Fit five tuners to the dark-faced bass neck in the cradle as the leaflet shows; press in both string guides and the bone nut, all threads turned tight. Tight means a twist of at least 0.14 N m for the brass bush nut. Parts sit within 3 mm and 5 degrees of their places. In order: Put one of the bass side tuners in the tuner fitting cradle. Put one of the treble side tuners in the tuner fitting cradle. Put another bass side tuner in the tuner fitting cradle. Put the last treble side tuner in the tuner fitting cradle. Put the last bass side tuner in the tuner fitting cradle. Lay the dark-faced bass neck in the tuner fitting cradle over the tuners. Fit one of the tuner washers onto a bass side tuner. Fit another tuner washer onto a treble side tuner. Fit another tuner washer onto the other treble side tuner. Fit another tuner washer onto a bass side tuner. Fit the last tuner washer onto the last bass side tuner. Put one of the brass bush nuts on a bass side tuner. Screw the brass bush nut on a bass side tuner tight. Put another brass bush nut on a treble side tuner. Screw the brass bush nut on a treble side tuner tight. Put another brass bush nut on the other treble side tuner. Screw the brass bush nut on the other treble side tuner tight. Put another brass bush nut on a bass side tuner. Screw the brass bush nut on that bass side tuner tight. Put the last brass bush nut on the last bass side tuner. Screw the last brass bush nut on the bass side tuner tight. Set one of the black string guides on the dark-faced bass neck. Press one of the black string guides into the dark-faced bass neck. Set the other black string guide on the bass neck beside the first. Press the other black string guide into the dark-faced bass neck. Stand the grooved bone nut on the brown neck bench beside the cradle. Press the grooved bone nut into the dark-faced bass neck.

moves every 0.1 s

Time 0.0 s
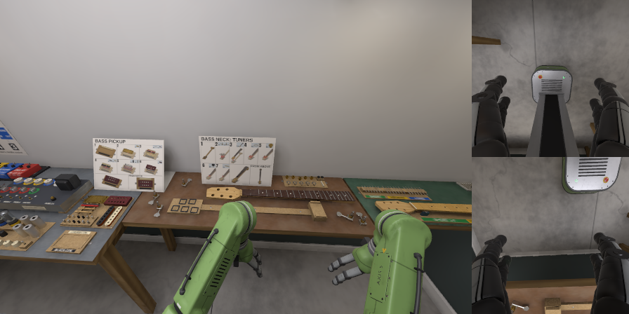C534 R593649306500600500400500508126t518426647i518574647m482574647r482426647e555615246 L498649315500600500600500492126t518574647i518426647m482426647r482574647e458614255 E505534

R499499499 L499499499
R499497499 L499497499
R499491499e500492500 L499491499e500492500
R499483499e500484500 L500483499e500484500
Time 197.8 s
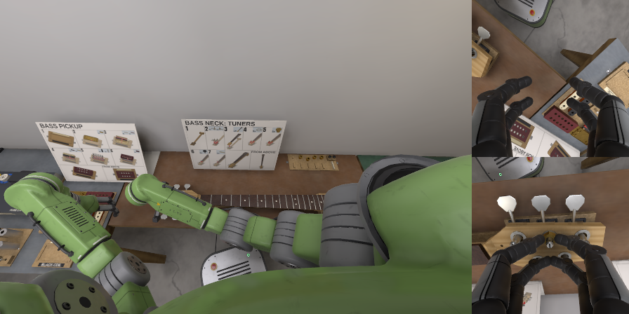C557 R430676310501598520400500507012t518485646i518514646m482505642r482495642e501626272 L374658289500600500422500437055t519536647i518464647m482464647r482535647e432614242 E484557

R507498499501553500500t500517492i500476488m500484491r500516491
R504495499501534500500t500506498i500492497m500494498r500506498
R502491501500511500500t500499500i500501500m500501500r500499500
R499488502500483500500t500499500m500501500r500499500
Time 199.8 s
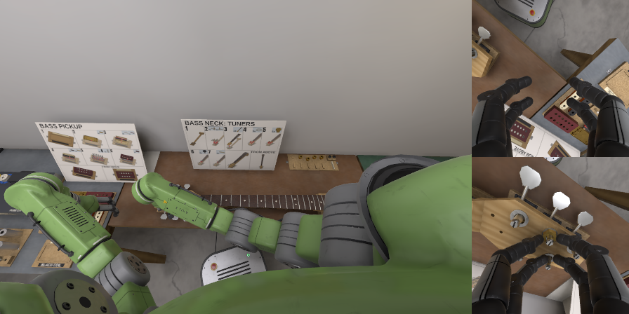C557 R427676310490598518414501449017t518483646i518516646m482511646r482489646e504628272 L374658289500600500422500437055t519536647i518464647m482464647r482535647e432614242 E484557

Rm500496500r500504500
Rt501500500m500496500r500504500
Rm500495500r500504500
Rt500504499i500495499m500495498r500505498
Rt500514495i500481492m500481490r500519490
Rt500523489i500469484m500470480r500530480
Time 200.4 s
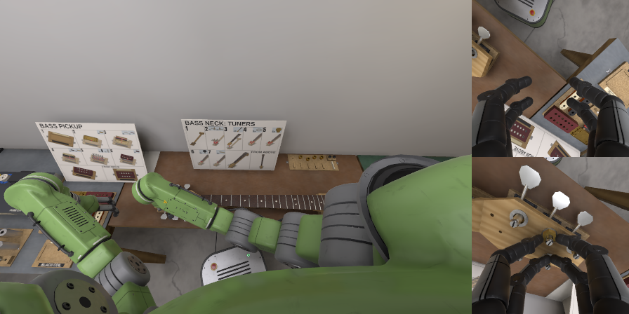C557 R427676310490598518414501449014t518484646i518514645m482505646r482494646e504628272 L374658289500600500422500437055t519536647i518464647m482464647r482535647e432614242 E484557

Rt500525487i500466480m500467476r500533476
Rt500525487i500466480m500467477r500533477
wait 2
R504503499500514500500
R506504499500528500500
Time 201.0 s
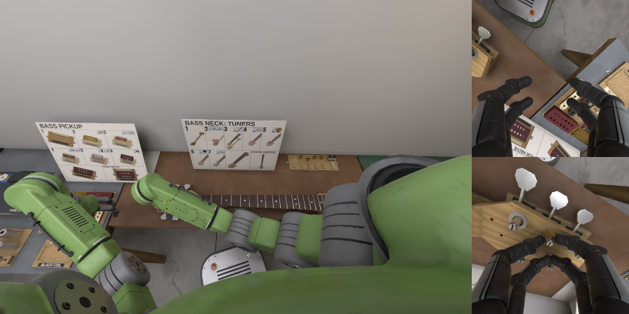C557 R427676310491598519411500455012t517485645i518514645m482505645r482495645e504628271 L374658288500600500422500437055t519536647i518464647m482464647r482535647e432614241 E484557

R506504499500534500500
R506504499500534500500
R506504498500534500500
R506504498500535500500
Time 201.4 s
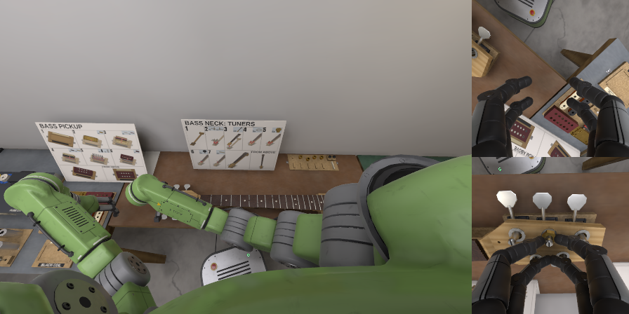C557 R429676311500598521400500501012t516485645i518514645m482505645r482495645e501626272 L374658288500600500422500437055t519536647i518464647m482464647r482535647e432614241 E484557

R506504497500535500500
R506504497500533500500
R504504497500522500500
hold
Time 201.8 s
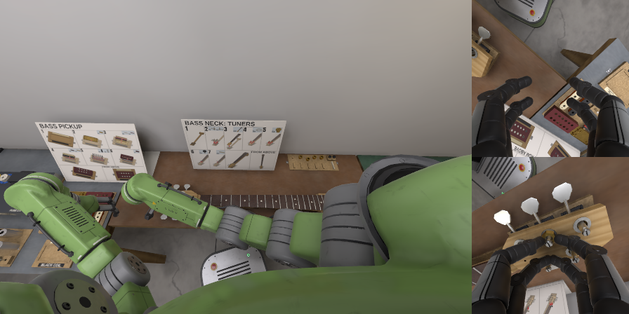C557 R431676310509598519409500542012t515485645i518514645m482505645r482495645e497625273 L374658288500600500422500437055t519536647i518464647m482464647r482535647e432614241 E484557

hold
Rt504525487i499467481
R501500499500500500500i498467481
Ri498467481
R500500498i498467481
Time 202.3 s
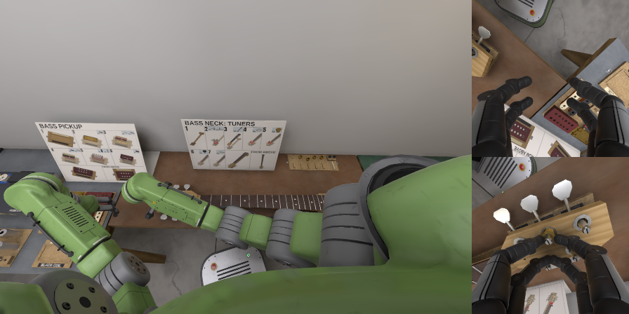C557 R431676311509598519409500541011t518485645i518513644m482505645r482495645e498625273 L374658288500600500422500437055t519536647i518464647m482464647r482535647e432614241 E484557

Ri498468482
Ri498468482
Rt500517493i499478490m500477487r500523487
Rt500504499i500494498m500495498r500505498
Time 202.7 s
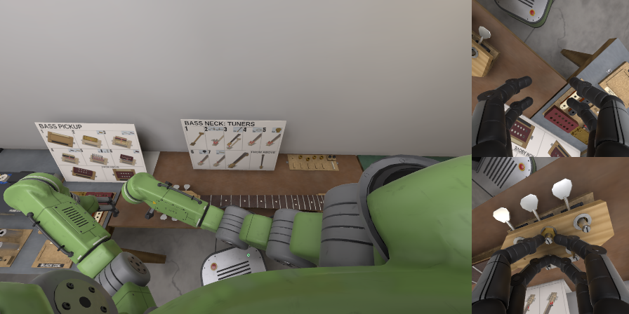C557 R431676311509598519409500541012t518485646i518513645m482505645r482495645e497625273 L374658288500600500422500437055t519536647i518464647m482464647r482535647e432614241 E484557

Rt500499500i500501500m500502500r500498500
Rt500499500i500501500m500503500r500497500
Rt501499499i500502499m500503499r500497499
Rt501499500i500502500m500503500r500497500
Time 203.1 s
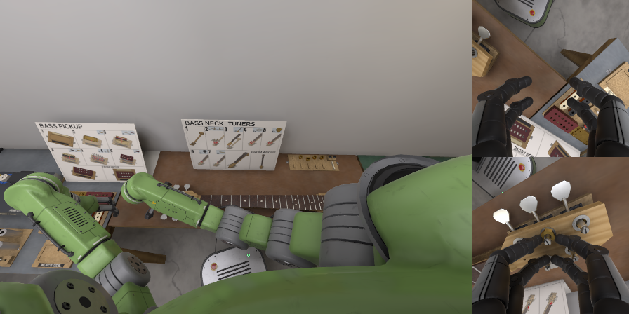C557 R431676311509598519409500541017t518481646i518515645m482508645r482492645e498625273 L374658288500600500422500437055t519536647i518464647m482464647r482535647e432614241 E484557

Rt501498500i500503500m500503500r500497500
Rt501498500
R501497498500502500500i500501500m500501500r500499500
R502488498i500498500
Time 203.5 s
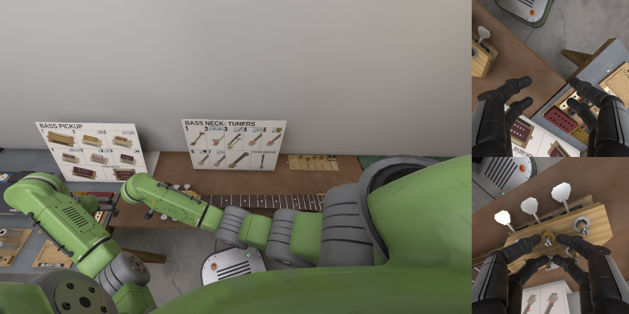C557 R431675310509598519409501542022t519479646i518517645m482511645r482489645e498624273 L374658288500600500422500437055t519536647i518464647m482464647r482535647e432614241 E484557

R503477498i500498500
R507471500i500500501m500504500r500496500
R515471503t500501501i500502501m500508501r500492501
R529478509499499500500i500503501m500508501r500492501
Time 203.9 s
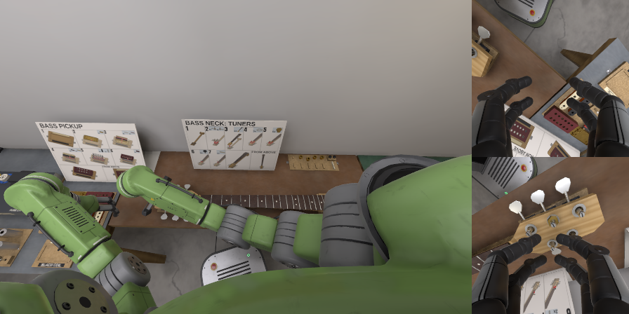C557 R435664311508598519409500542021t519480646i518517646m482515646r482485646e499623273 L374658288501600500422500437055t519536647i518464647m482464647r482535647e433614241 E484557

R543487513499497500500
R556494517499497500500i500502501
R562496519499496500500
R564497520498496500500m500501500
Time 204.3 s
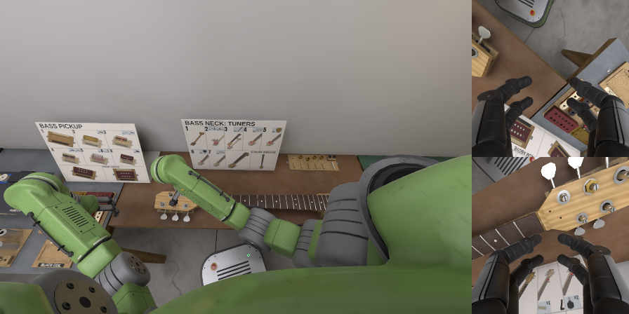C557 R458661319505598517407499537023t519480647i518519647m482519646r482481646e514626272 L374658288501600500422500437055t519536647i518464647m482464647r482535647e432614241 E484557

R564498521498496499500
R564498521499496499500
R564498520499496499500
R564498520499496499500
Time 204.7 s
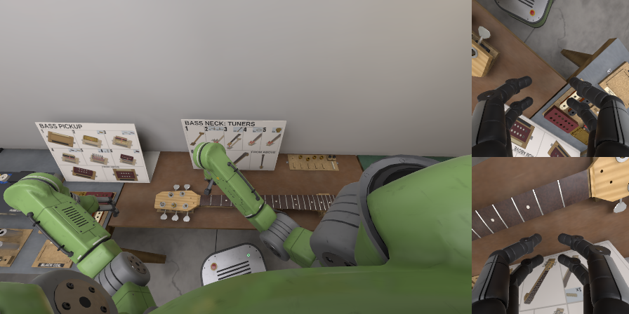C557 R484660327504599515405499531023t519480647i518519647m482519646r482481646e530628268 L374658288501600500422501437055t519536647i518464647m482464647r482535647e432614241 E484557

R565497520499496499500
R565497520499496499500
R564498520499496499500
R564498520499496499500
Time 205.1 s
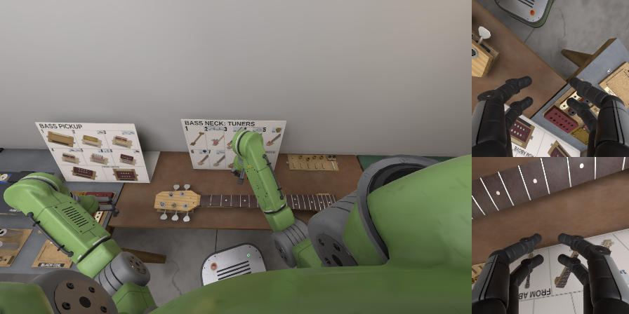C557 R507659335502599514403499525023t519480647i518519647m482519646r482481646e538628264 L374658288500600500422500437055t519536647i518464647m482464647r482535647e432614241 E484557

R565498520499496499500
R564497520499496499500
R564498520498496499500
R564498520499496499500
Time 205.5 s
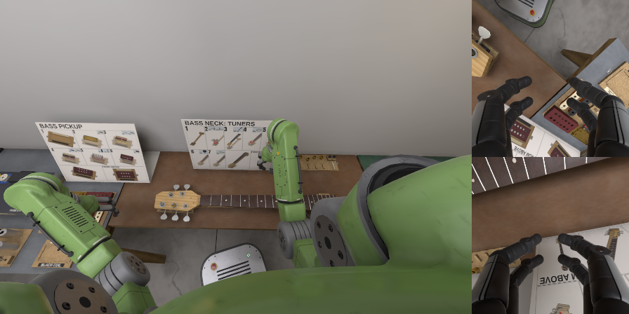C557 R537658345501599511402499518023t519480647i518519647m482519646r482481646e540626266 L374658288500600500422500437055t519536647i518464647m482464647r482535647e432614241 E484557

R564499521499496499500
R564501522499496499500
R563504524499496499500
R561509525499496499500
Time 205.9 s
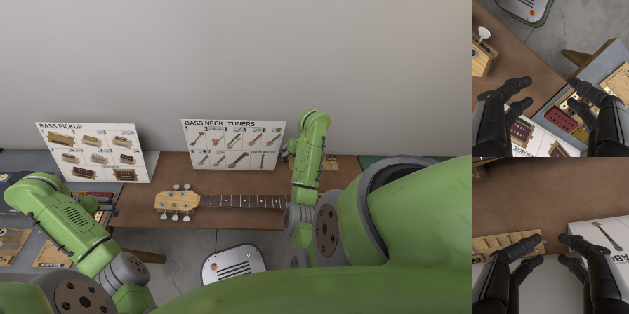C557 R563659355500600509401499512023t519480647i518519647m482519646r482481646e545623277 L374658288500600500422500437055t519536647i518464647m482464647r482535647e432614241 E484557

R557515527499496499500
R548524528500496499500e519491529 Le500501500
R536530527500497499500e516494524
R523530519
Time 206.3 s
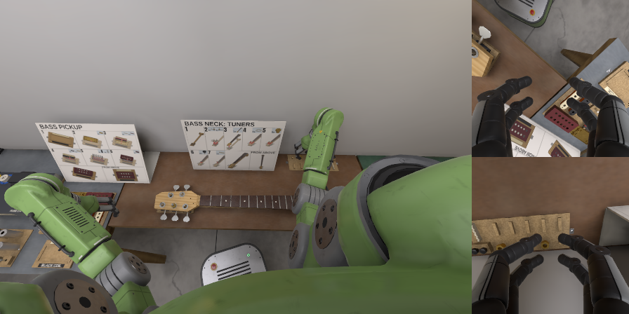C557 R581670366499600507400499507023t519480647i518519647m482519646r482481646e553620290 L374658288500600500422500437055t519536647i518464647m482464647r482535647e431614241 E484557

R513528511
R507524505501500499500
R503521502
R500512500
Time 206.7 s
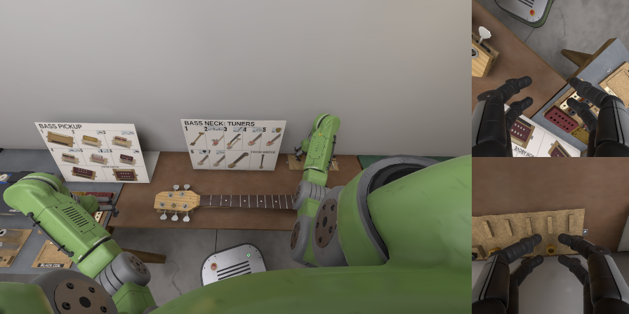C557 R584679369500600507400499507023t519480647i518519647m482519646r482481646e555622293 L374658288500600500422500437055t519536647i518464647m482464647r482535647e432615241 E484557

hold
hold
hold
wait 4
R499502499500498500500
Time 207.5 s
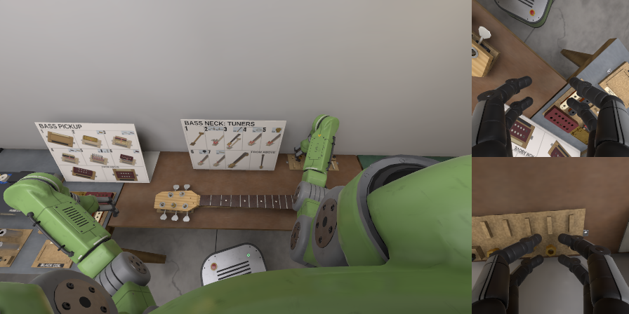C557 R583679369500600508400500507023t519480647i518519647m482519646r482481646e555623292 L374658288500600500422500437055t519536647i518464647m482464647r482535647e432615241 E484557

R499506498500496500500
R500507498501496500500
R501507499501497500500
R501507499
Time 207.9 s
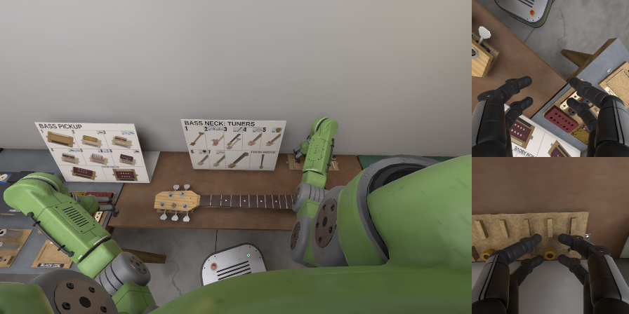C557 R583682369500600508400500502023t519480647i518519647m482519646r482481646e555624292 L374658288500600500422500437055t519536647i518464647m482464647r482535647e432615241 E484557

R500507499
R500505499
R500502500
R500501499
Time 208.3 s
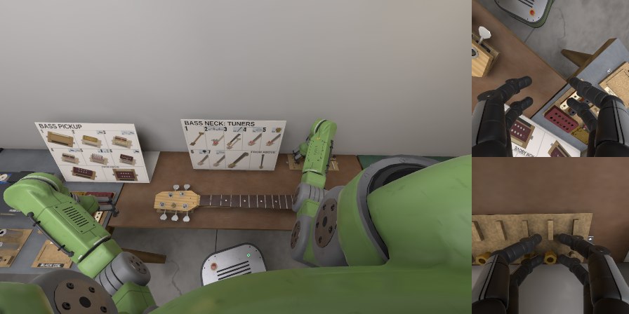C557 R583685369500600508400500501023t519480647i518519647m482519646r482481646e555624292 L374658288500600500422500437055t519536647i518464647m482464647r482535647e432615241 E484557

hold
hold
Rt499503500i500497500m500498500r500502500
Rt499505500i500495500m500496500r500504500
Rt500505500i500495500
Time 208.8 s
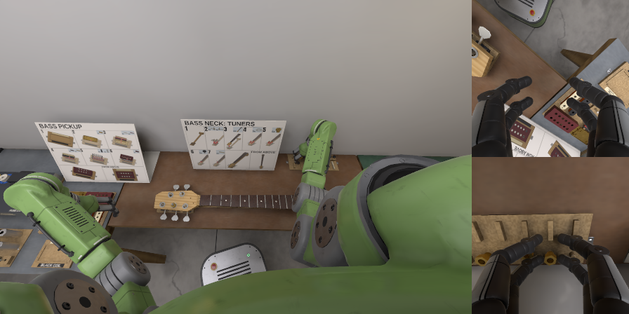C557 R583685369500600508400500501018t518483647i518517647m482518646r482482646e555624292 L374658288500600500422500437055t519536647i518464647m482464647r482535647e432615241 E484557

Rt500505500i500495500m500496500r500504500
Rt500501499i500498499m500498499r500502499
Rt500503498i500494497m500493497r500507497
Rt500503498i500494497m500492497r500508497
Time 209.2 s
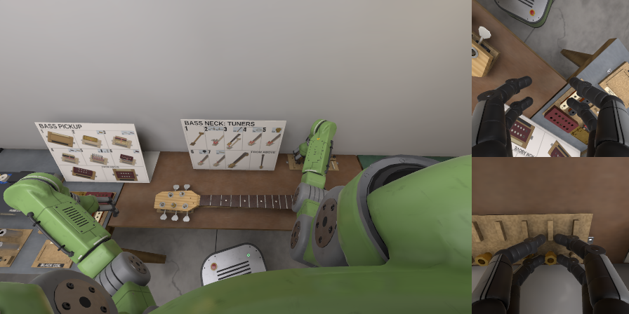C557 R583685369500600508400500501009t518487646i518512646m482516646r482484646e555624292 L374658288500600500422500437055t519536647i518464647m482464647r482535647e432615241 E484557

Rt500504499i500494498m500492498
Rm500492498
hold
hold
hold
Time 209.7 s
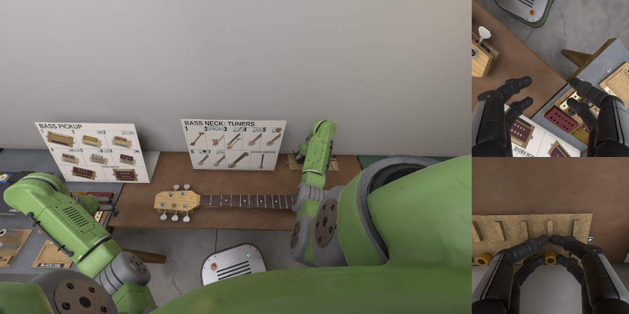C557 R583685369500600508400500501000t518491645i518507644m482516646r482484646e555624292 L374658288500600500422500437055t519536647i518464647m482464647r482535647e432615241 E484557

hold
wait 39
R500486499
R499472498t500499500i500501500m500494498r500506498
R494463494500502499500i500501500m500493498r500507498
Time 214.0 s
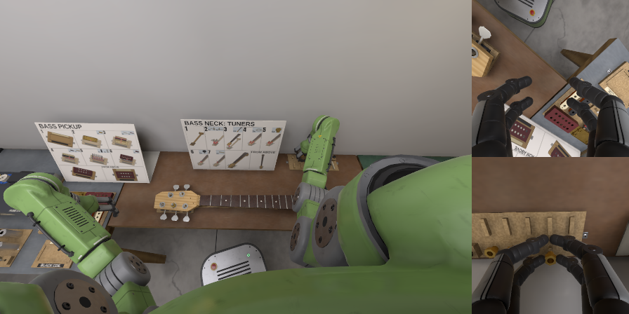C557 R583678368500600508400500502001t518490645i518507644m482516646r482484646e555623291 L374658288500600500422500437055t519536647i518464647m482464647r482535647e431615241 E484557

R485463486500505500500t500500499i500499500m500492497r500508498
R470473473499509500500t500501500i500499500
R457484464499512500500
R449490462499509500500
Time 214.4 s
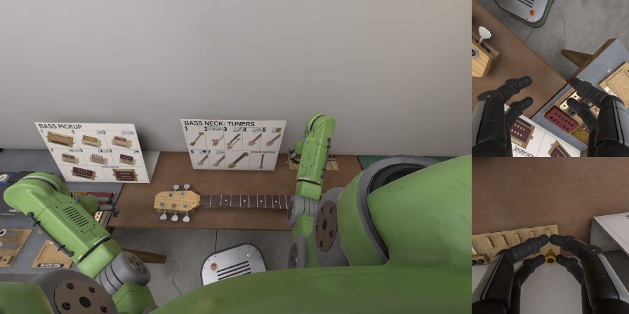C557 R569668357502600509401501515000t518491645i518507644m482515646r482484646e549624282 L374658288500600500422500437055t519536647i518464647m482464647r482535647e432615241 E484557

R445491465499502501500r500508497
R442491473499492501500
R439490481499482501500
R436489488499473501500
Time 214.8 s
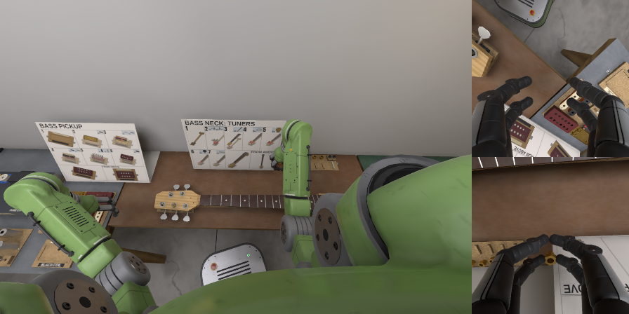C557 R548664348501600509400501504000t518491645i518507644m482516646r482484646e542625269 L374658289500600500422500437055t519536647i518464647m482464647r482535647e432615242 E484557

R436489493499467501500
R436489497499462501500
R435489499500459501500
R435488501500457501500
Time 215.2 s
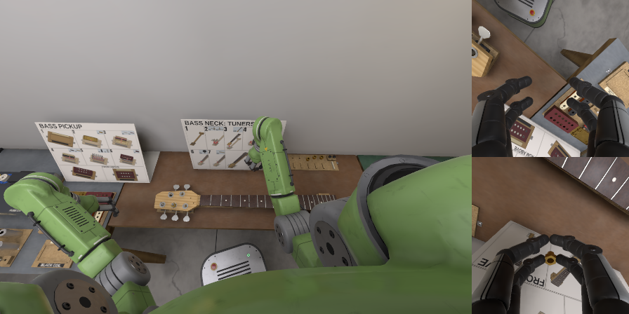C557 R517659346497600507416501446000t518491645i518507644m482516646r482484646e538622270 L374658288500600500422500437055t519536647i518464647m482464647r482535647e432615241 E484557

R435488502500457501500
R436488501500456501500
R436489499500454501500e478482520 Le500501500
R439490497500453501500
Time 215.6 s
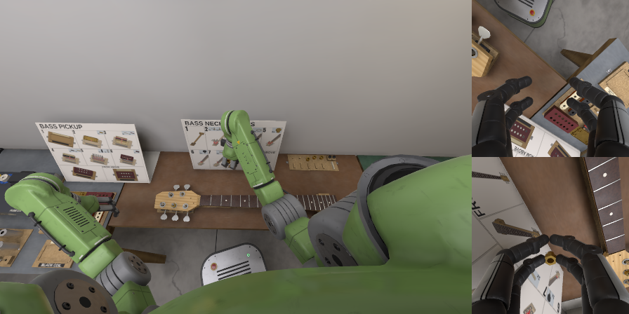C557 R490656346494600503466500406000t518491645i518507644m482516646r482484646e530617279 L374659288500600500422500437055t519536647i518464647m482464647r482535647e432616241 E484557

R443492495500452501500
R448494493500452502500
R453495491500452502500
R459497489500452501500
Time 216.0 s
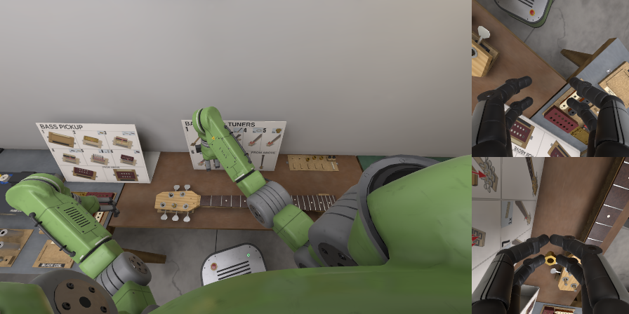C557 R469654343494600497534499406000t518491645i518507644m482516646r482484646e520610285 L374659288500600500422500437055t519536647i518464647m482464647r482535647e432616241 E484557

R464499487500452501500
R467500486500452501500
R470501485500453501500
R471502485500453501500
